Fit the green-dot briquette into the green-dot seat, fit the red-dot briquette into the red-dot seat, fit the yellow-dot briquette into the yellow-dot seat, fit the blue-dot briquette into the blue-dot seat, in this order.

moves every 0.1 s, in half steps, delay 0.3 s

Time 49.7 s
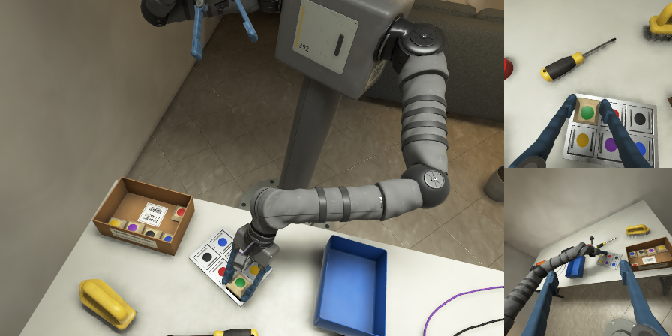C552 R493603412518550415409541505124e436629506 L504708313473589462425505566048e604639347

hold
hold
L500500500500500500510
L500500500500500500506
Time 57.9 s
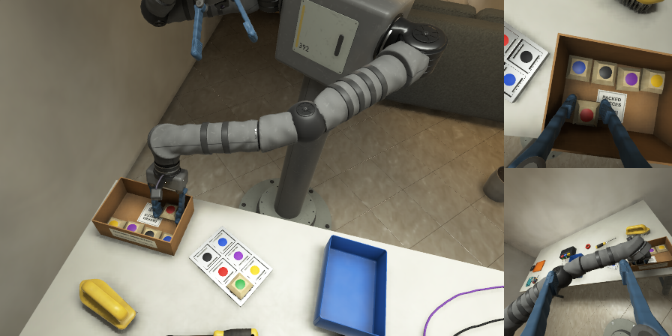C552 R493603412518550415409541505124e436629507 L454709364493596475404500527048e541631385

L537406460497512500500
L563456428493522501500
L587504404493530501500
L593530396490532500500e613520398
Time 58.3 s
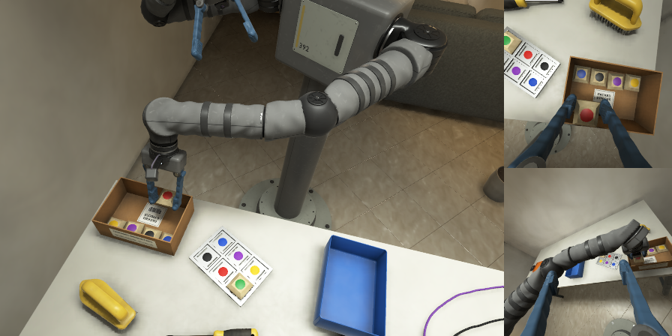C552 R493603412518550415409542505124e436629507 L455688363492596474404500528048e543619378

L593540396490532500500
L593544396490532500500
L593542393490532500500
L593544396490532500500
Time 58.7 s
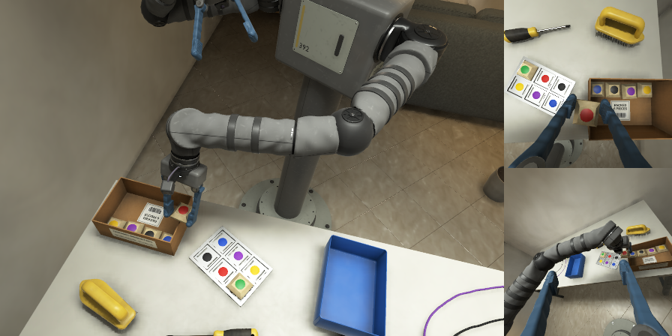C552 R493603412518549415409542505124e436629507 L469687348487595471410501543048e558616363

L585554405491530502500
L572564418491526502500
L550570447
L526562471496508501500
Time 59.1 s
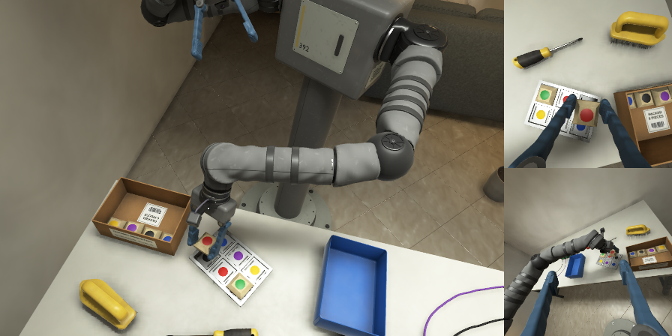C552 R493603412518549415409542505124e436629507 L486695329480593468421504561048e581621349

L510542490
hold
hold
hold
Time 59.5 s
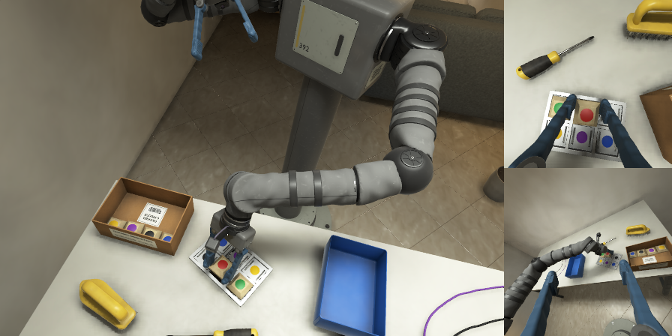C552 R493603412518550415409541505124e436629507 L492705322477592467425505566048e588626347

L500508503
L500514503502502499500
L501514504
L501510504
L501506504
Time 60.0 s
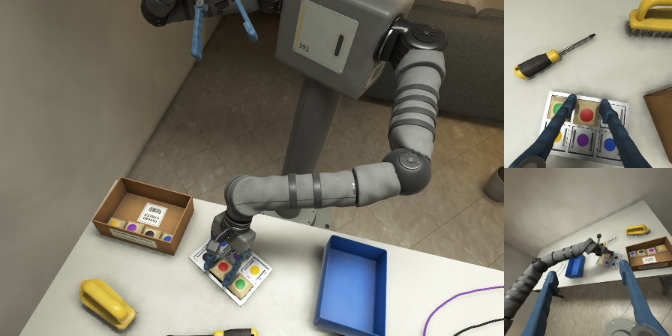C552 R493603412518550415409541505124e436629506 L492707322477592467425505566048e588628347

L501506504
hold
hold
hold
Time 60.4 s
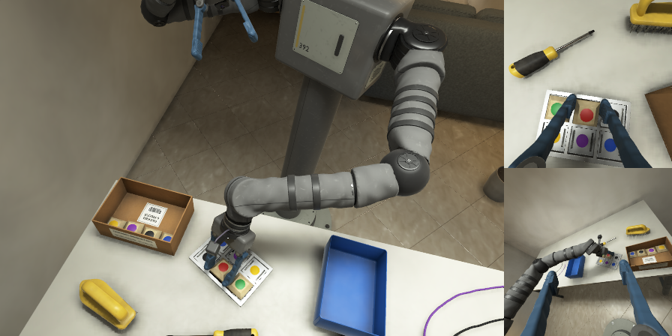C552 R493603412518550415409541505124e436629506 L492709323477592468426505567048e588629348

L500500500500500500510
L500500500500500500506
hold
hold
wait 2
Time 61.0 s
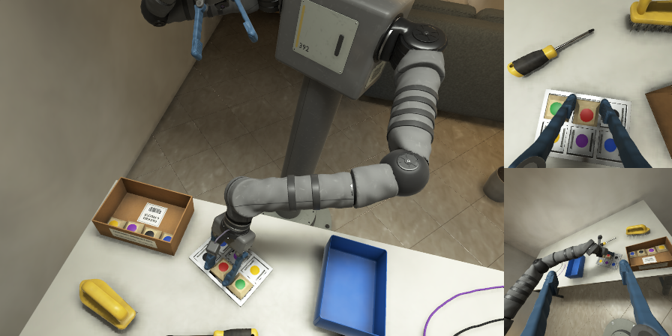C552 R493603412518550415409541505124e436629506 L492710323477592468426505567048e588629348

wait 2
R490512490503500500460 L500482500
R476526481507500502460 L503460500
R453548464512502506460 L504420499
R436566449516502507500 L511392501501498502500
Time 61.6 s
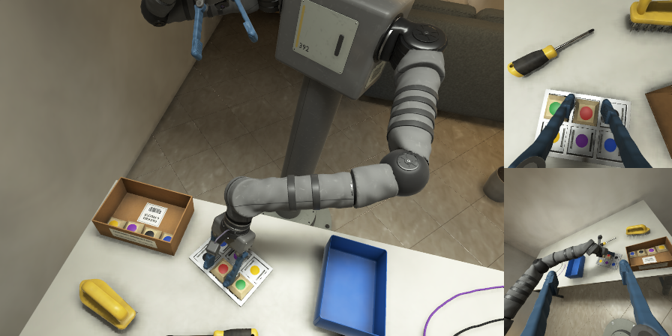C552 R493603412518550415409541505124e436629506 L492709323477592468426505567054e588629348

R421580438520502509500 L530376502500496503500
R414588433523502509460 L555380504498496504500
R413590431523502509471 L586398507495494504500
R413590431522504511500 L608420510497492505500
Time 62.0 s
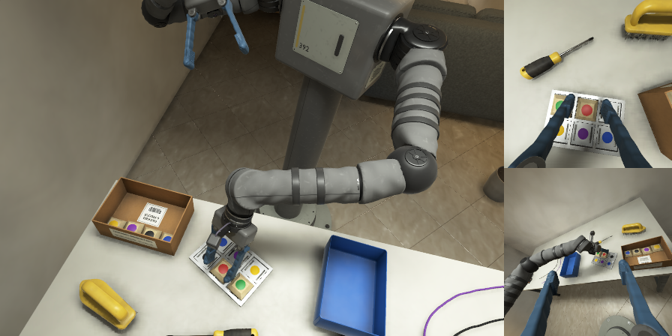C552 R487609407517555418408539508113e436630507 L493699323477592467426505567054e590623346

R414590433522504511500 L625444511495490507500
R414588433522504511500 L635460511495488507500
R413588431522504511500 L639470513495488507500
R413588431522502511500 L641472512495488507500
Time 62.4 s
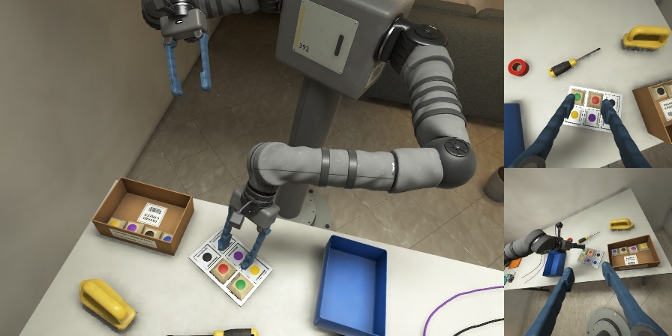C552 R473624396513566426407533513057e436632505 L505681324475590465424504564054e604613342

R413588431523502512500 L642474513495490507500
R413588431523502512500e513496433 L641474512495490507500
R413588431522504511500 L639474513495490507500
R413588431522504511500 L634474512495488507500
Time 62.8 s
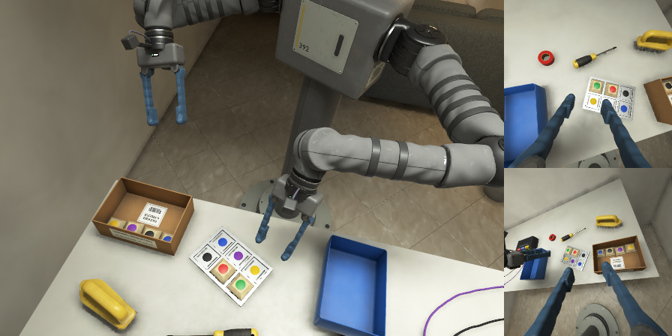C552 R458639384509575434405526518057e437631498 L527675326474588460419503559054e627611342

R413586431522504511500 L613478512495490507500
R413586431523504512500 L583484507
R414588433523504512500 L548492502498496501500
R416590435522504511500
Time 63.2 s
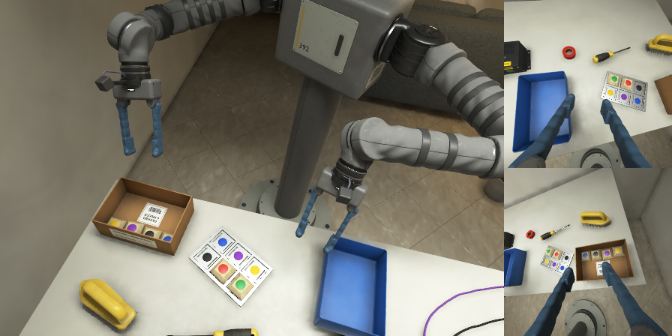C552 R444654373504583445404519521057e440630487 L550670328472585455416501554054e651610348

R428598443518502509500
R442606454513502507500
R464596472508502506500
R482574484
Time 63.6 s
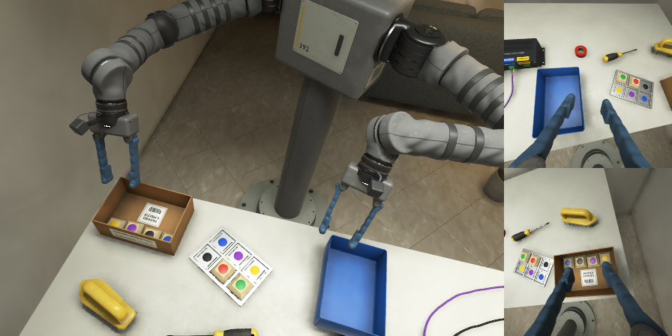C552 R430669362499590457404510524057e445627471 L561668329472584453414500552054e662610353

R494544492 L501500502
hold
hold
L500500500
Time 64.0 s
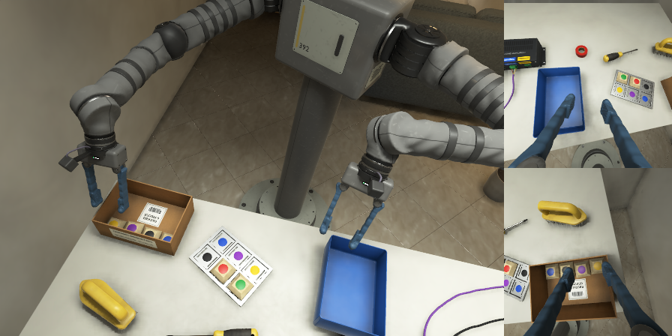C552 R422685356496593463403506525057e453629459 L561668329472584453414500552054e662610353

hold
hold
R508506494
R516518487
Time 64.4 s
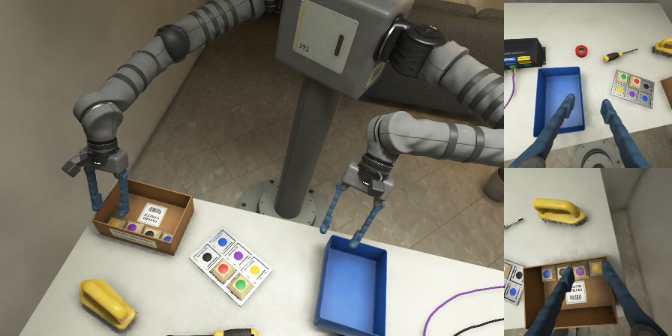C552 R422687356495593463404505526057e454630459 L561668329472584453414500552054e662610354

R519548485
R514576489
R506592495
R503588497
R502564499
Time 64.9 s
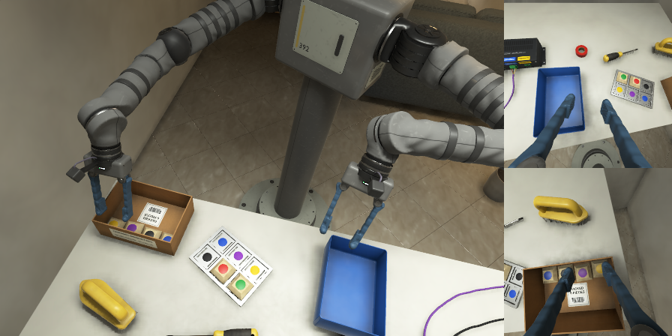C552 R424691354495593463404505526057e455631457 L561668329472584453414500552054e662610353

R500544500
R502522506
R504510515e492520519
R508506529
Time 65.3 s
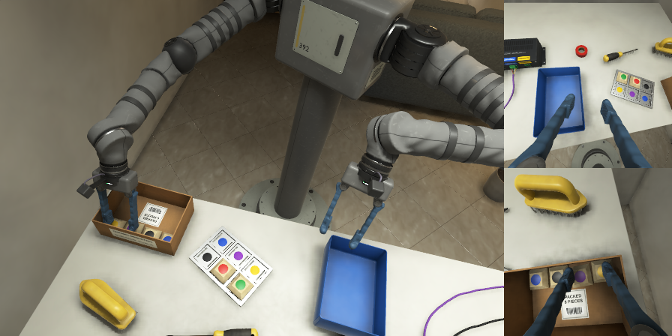C552 R425705353495593463404505526057e459637455 L561668329472584453414500552054e662610353

R513504544
R515504557
R520504566
R530504566
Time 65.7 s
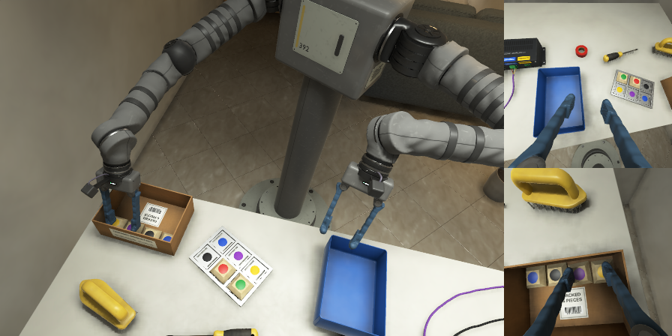C552 R426706356494592462403505526057e458640458 L561668329472584453414500552054e662610354

R540504558
R548504541
R552504522
R546504512
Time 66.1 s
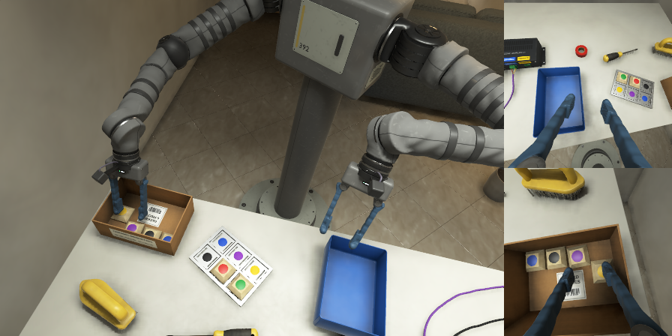C552 R429706366494592462404504526058e451645471 L561668329472584453414500552054e662610354

R533504506
R517496502502500499500
R500490500
R475490495503502503500
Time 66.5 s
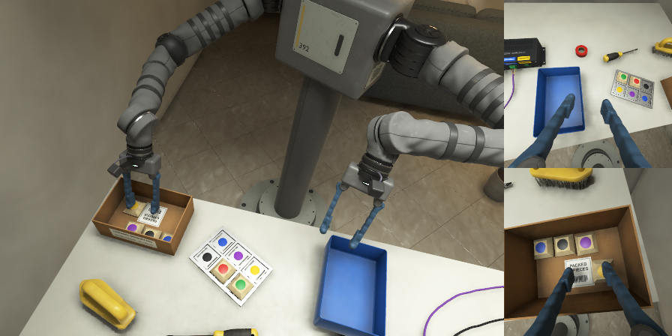C552 R437706370494592462404504526058e449647477 L561668329472584453414500552054e662610354

R451494491502502506500
R447500489502504506500
R454502491502502506500
R472502494501502504500
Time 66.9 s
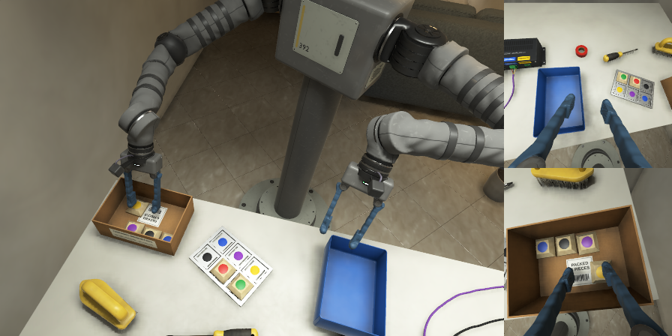C552 R436705370493593463404503526057e448646477 L561668329472584453414500552054e662610353

hold
hold
R498500501
hold
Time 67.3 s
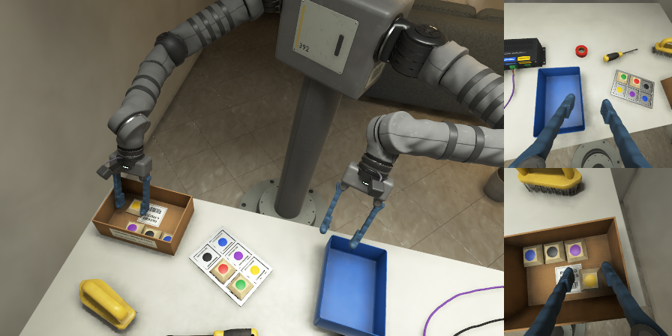C552 R429706368490593464404500528057e449644474 L561668329472584453414500552054e662610353

hold
R501502502500506500500
R501508504500510500500
R501524504
R500536503
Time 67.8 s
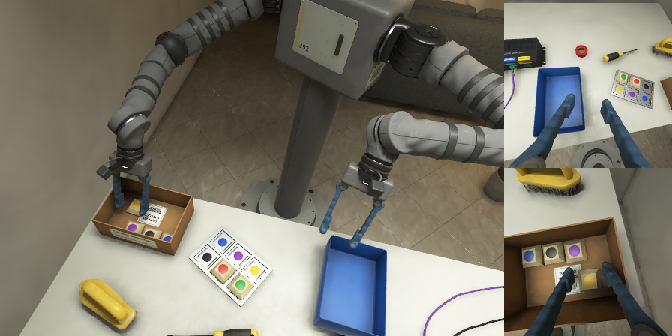C552 R429706368489593464404500528057e449644474 L561668329472584453414500552054e662610353

R500536500
R500524500
R500512500
hold
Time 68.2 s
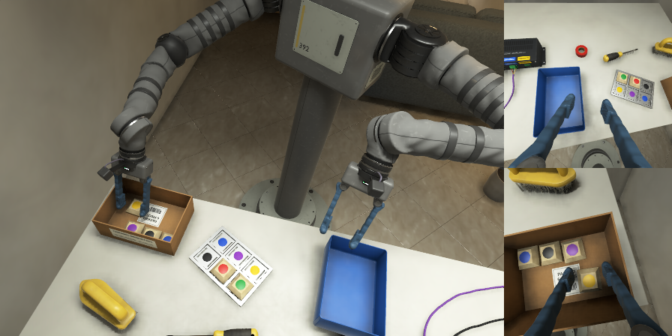C552 R429709369488593465405500532057e450646474 L561668329472584453414500552054e662610353

hold
R498506501500500500490
R498506501500500500490
R498504501500500500490
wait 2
R500506500500502500488
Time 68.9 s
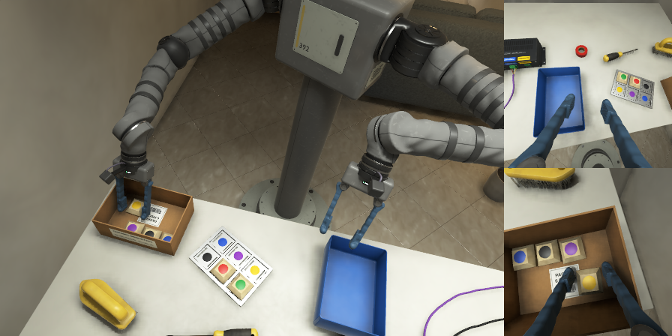C552 R429711369488593464405500532057e450647474 L561668329472584453414500552054e662610353

hold
hold
hold
hold
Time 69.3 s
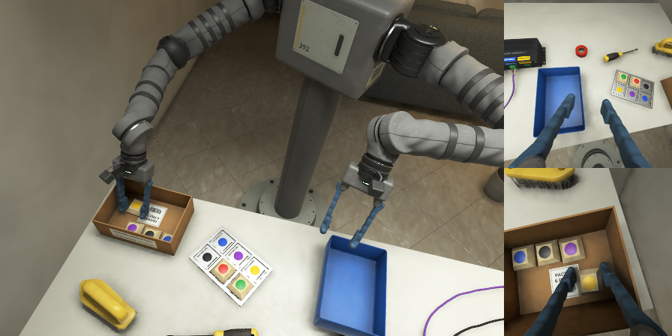C552 R429711369488593464405500532049e450647474 L561668329472584453414500552054e662610353

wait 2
R501486502
R501464502
R500422500
R500388500e477450501
R503366497500498500500e476438496
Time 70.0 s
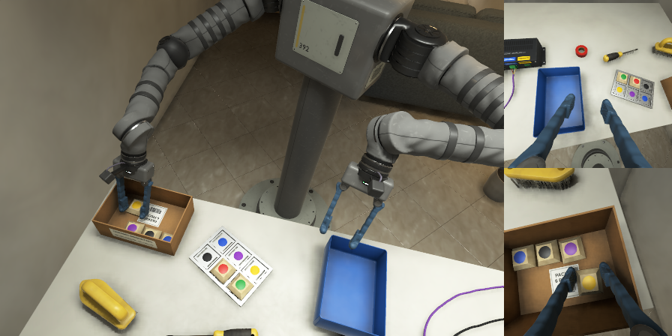C552 R429711369488593464405500533048e450647474 L561668329472584453414500552054e662610353

R513364494502494499500
R547394475500482500500
R584436457497468500500
R615478442494458499500
